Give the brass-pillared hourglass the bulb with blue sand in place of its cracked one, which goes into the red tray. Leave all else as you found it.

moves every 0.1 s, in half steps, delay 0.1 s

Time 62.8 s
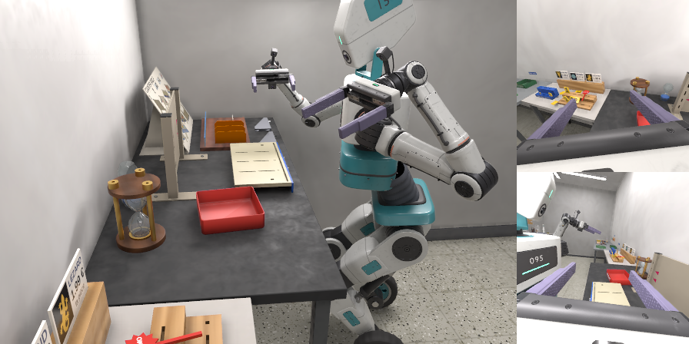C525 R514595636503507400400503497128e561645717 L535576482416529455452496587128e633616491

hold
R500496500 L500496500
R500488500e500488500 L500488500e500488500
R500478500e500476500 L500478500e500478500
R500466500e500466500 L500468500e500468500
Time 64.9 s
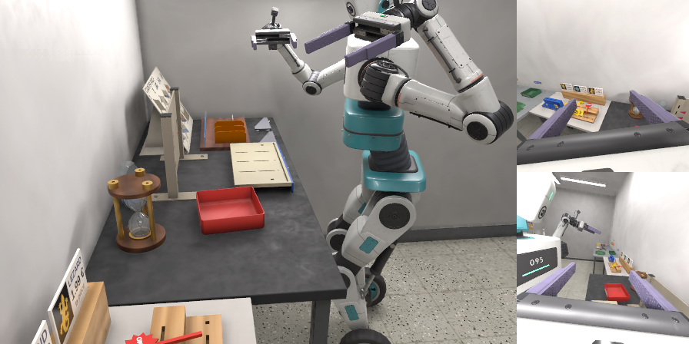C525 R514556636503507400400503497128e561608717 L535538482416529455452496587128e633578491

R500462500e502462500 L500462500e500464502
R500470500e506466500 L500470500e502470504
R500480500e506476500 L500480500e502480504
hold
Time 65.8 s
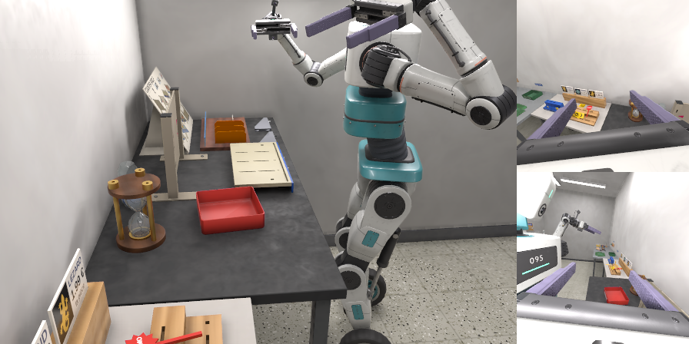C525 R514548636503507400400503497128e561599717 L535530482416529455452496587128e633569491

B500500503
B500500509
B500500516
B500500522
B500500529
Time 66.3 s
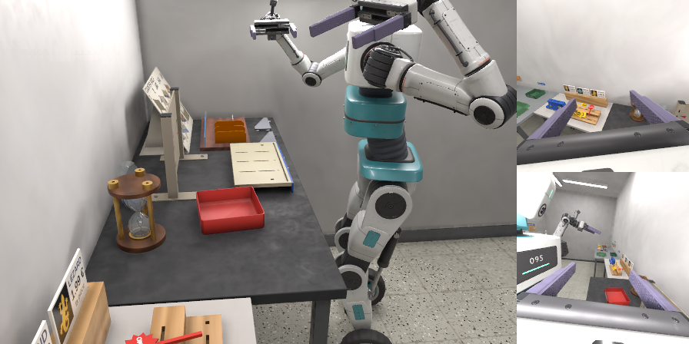C525 R514548634506507400400503495128e559599716 L538530480417529453449496586128e636569492

R500500498 L502500500 B500500536
L502500498 B500500542
B500500547
B500500552
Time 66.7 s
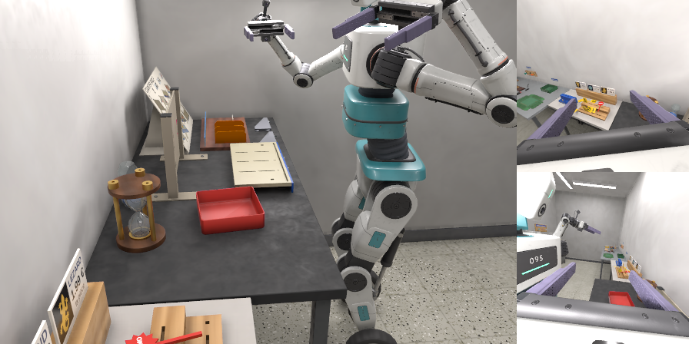C525 R511548624516507402401503484128e547599710 L552530473422529444441496580128e648569496

R500498500 B500500558
L502498500 B500500563
B500500567
B500500570
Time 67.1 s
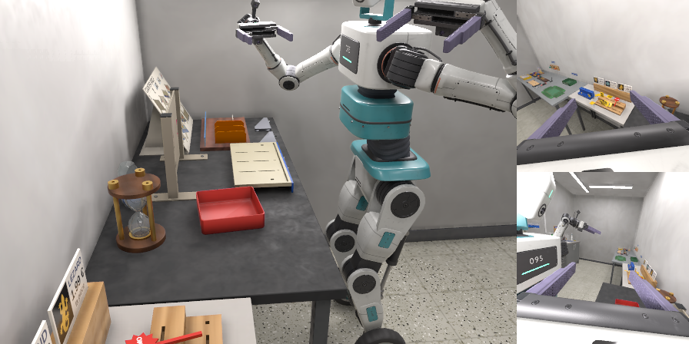C525 R510548606533507406406503467128e530599698 L577530465433529431428496569128e667569505

B500500574
R500500498 B500500577
B500500579
B500500581
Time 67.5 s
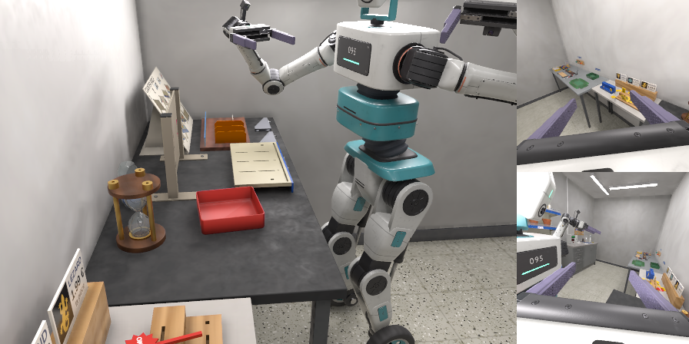C525 R513548584554507416416503447128e512599678 L610529462450529418414496551128e689569520

R500500500500500500500 B500500583
B500500583
B500500583
B500500583
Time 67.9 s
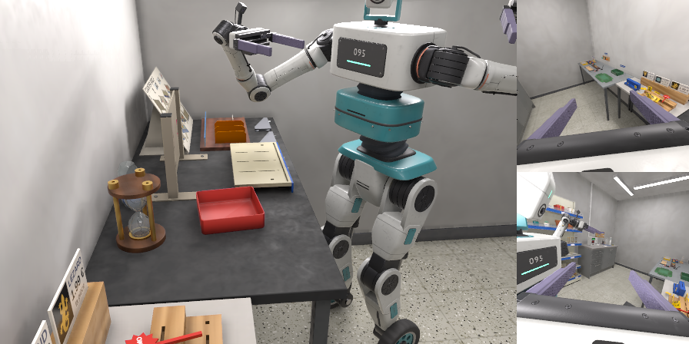C525 R522548561573507432432504427128e498599651 L646529467472529408404496528128e708569543

B500500582
B500500580
B500500578
B500500576
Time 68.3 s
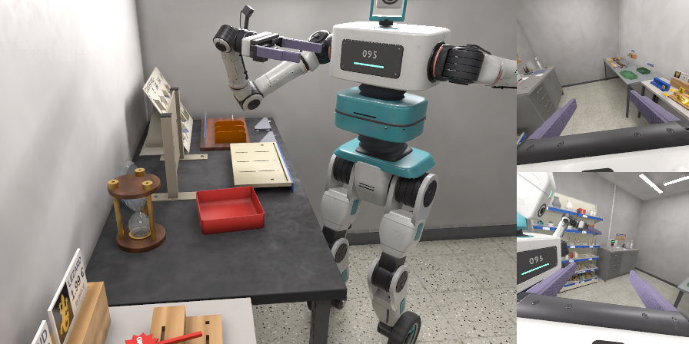C525 R537548541588507453452504412128e490599622 L680529481496529404400496503128e721569571

B500500573
B500500569
B500500565
R498500502 B500500561
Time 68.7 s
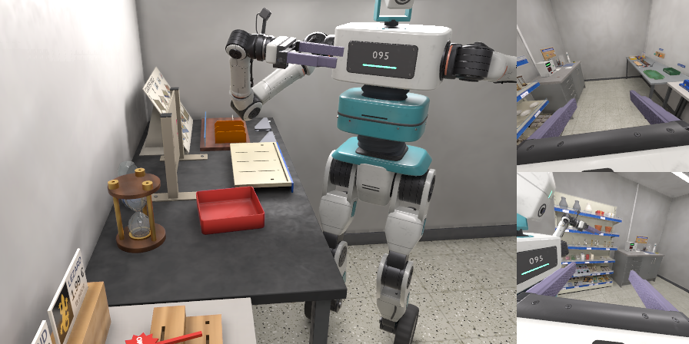C525 R554548526596507474473504404128e490599595 L707529500518529406402496480128e727569597

B500500556
B500500550
B500500544
B500500539
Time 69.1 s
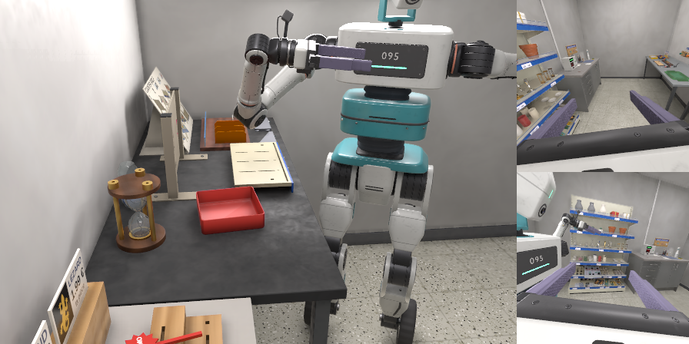C525 R568548518599507491490503401128e494599575 L724529519534529410407496463128e727569618

B500500533
L498500498 B500500526
B500500519
R498500500 B500500513
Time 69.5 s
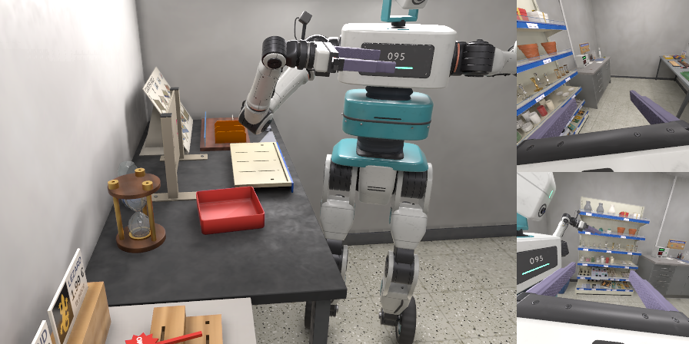C525 R578548515600507501501503400128e498599563 L733529531543529414411496454128e725569630

L500500498
B504500501
B514500500
B527500500
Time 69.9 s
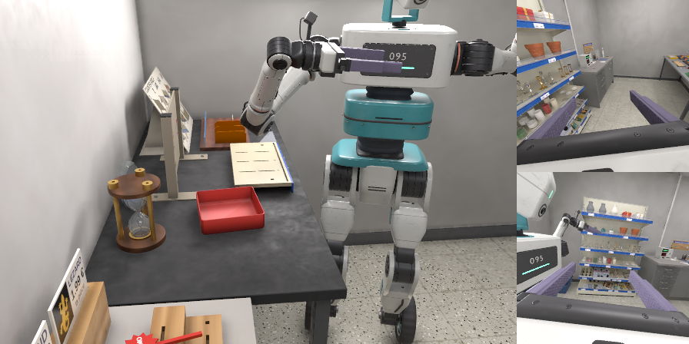C525 R580548514600507503503503400128e499599560 L734529534545529415412496452128e725569632

B540500500
B549500500
B556500500
B561500500
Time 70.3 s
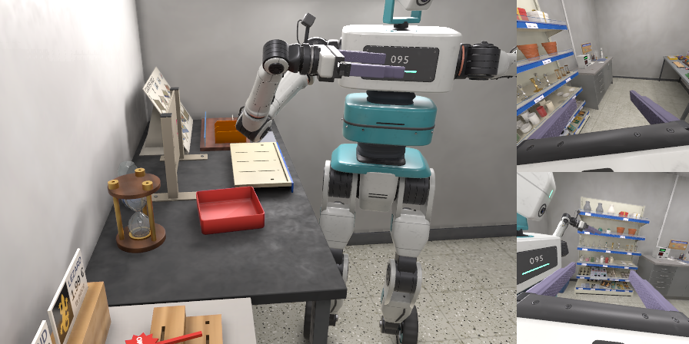C525 R577548498600507503503503400128e496599545 L731529518545529415412496452128e722569616

B563500500
B561500499
B557500499
B551500500
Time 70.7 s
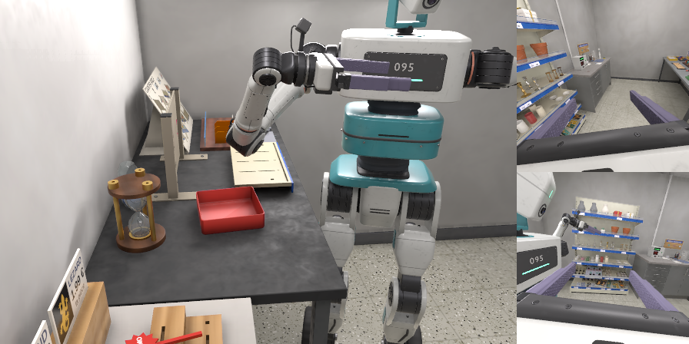C525 R571548471600507503503504400128e491599518 L726530490545529416412496452128e717569590

B542500500
B531500500
B519500500
B507500499
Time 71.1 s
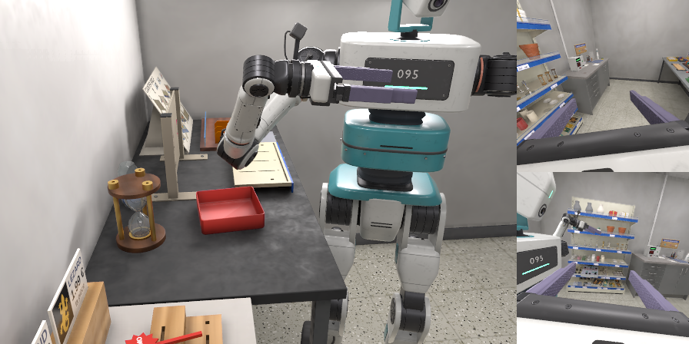C525 R567548452600507503503504400128e487599499 L722530471545529416412496452128e713569571

R500498504 B500500493
B498500483
B499500471
L498500496 B500500460
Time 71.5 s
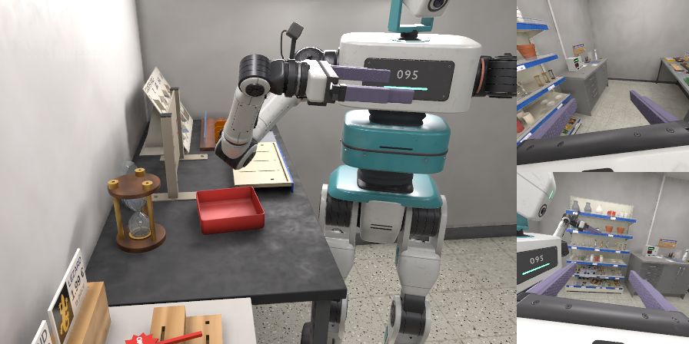C525 R565548452600507501501503400128e486599500 L720529468543529414411496454128e713569566

R498500500 B501500450
B501500442
R498500500 L498500500 B501500435
B500500429
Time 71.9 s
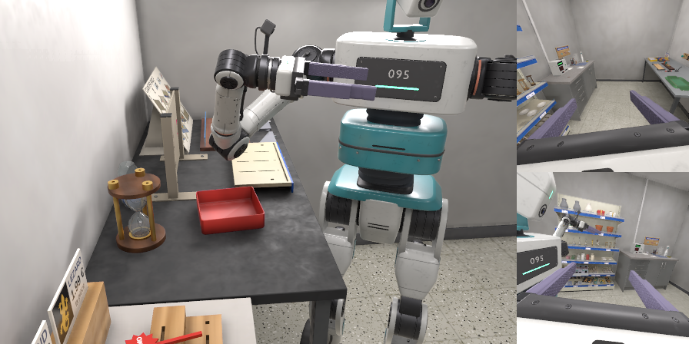C525 R552548457599507486486503401128e480599517 L707529450530529409405496468128e715569549

R498500500500502500500 B500500425
R500500502 L500500500 B500500424
B500500423
B500500424
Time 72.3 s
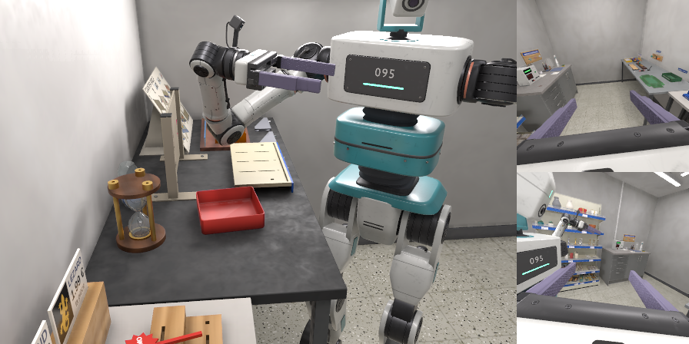C525 R533548469593507463463503407128e477599544 L683529427509529405401496490128e713569522

B500500428
B500500433
B500500440
B500500448
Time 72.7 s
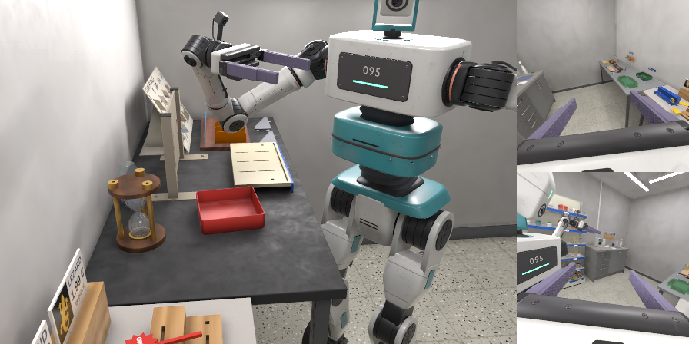C525 R518548485582507443443503418128e480599571 L655530411487529405401496512128e705569496

B500500457
R502500498500498500500 B500500466
L502500502 B500500478
B500500490
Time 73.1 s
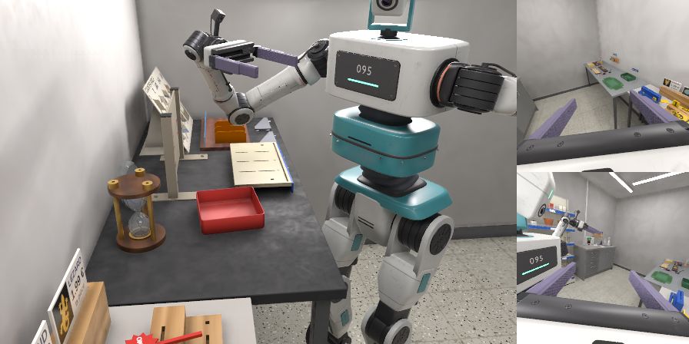C525 R510548497574507433433503426128e484599586 L636530404475529408403496525128e697569482

L504500500
hold
R500500498
hold
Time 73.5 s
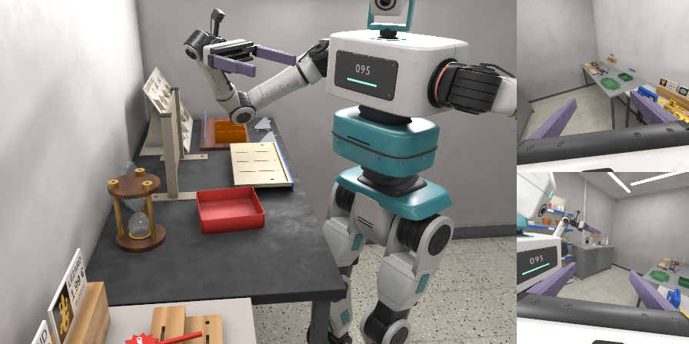C525 R510548498573507432432503427128e485599588 L634530403473529408404496527128e696569480

hold
R500502500512502495460 L482500499500502502460e497498474
R500504500528502490460 L460500500502506506460e496494456
R498506500545506483460 L434500500503510510460e496476464
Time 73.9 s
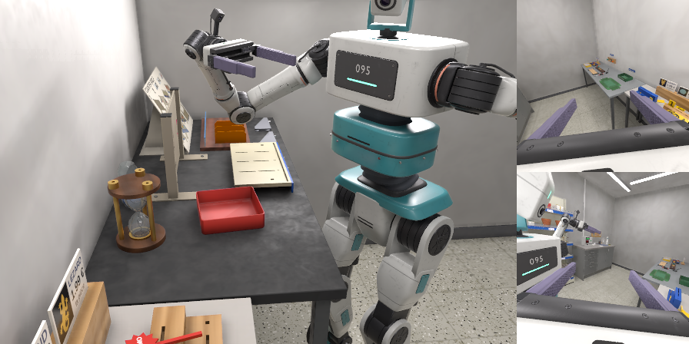C525 R510548498573508432431507428128e485598588 L632529403472529408404495528128e696569478

R498508502561510479460 L412500499505512512500e498462460
R498508502571516476460 L394496502505516516460
R498510500577522474460 L384496500507518518460
R498510500579528474460 L380498501507520518465
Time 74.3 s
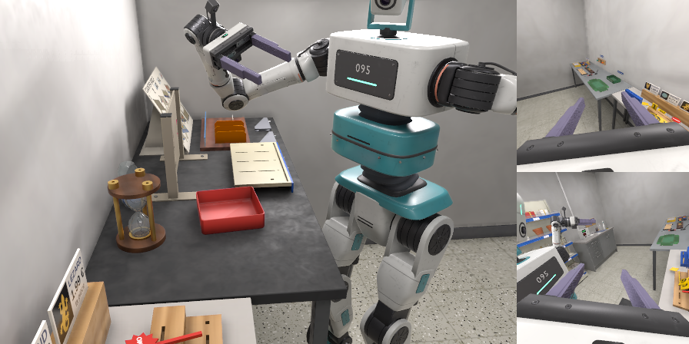C525 R509549498571526434431546444088e479586591 L614529403461529412408485536080e695561468

R496510500579532474472 L380496505509520520500
R494510498577538476500 L380494507509522522500
R492512498575544478500 L380496505509522522500
R492512500573548480500 L380496507511522521500
